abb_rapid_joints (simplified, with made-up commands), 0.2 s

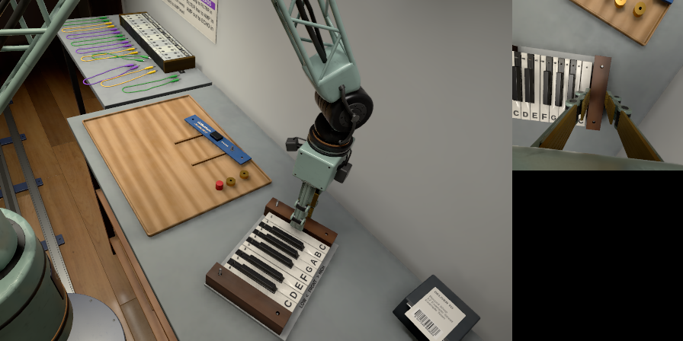R joints 28 34 110 0 36 47, 664 -334 70, 0 0 -100, 97 26 0, 37. Torso joints 25. Base. Camera 142 -604 732, 55 48 -69, 74 -66 13
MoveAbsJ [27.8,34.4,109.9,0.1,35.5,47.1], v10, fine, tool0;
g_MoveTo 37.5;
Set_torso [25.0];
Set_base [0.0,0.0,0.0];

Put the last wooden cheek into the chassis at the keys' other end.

MoveAbsJ [27.8,34.5,109.9,0.2,35.5,47.1], v10, fine, tool0;
g_MoveTo 52.5;
Set_base [0.0,0.1,0.0];
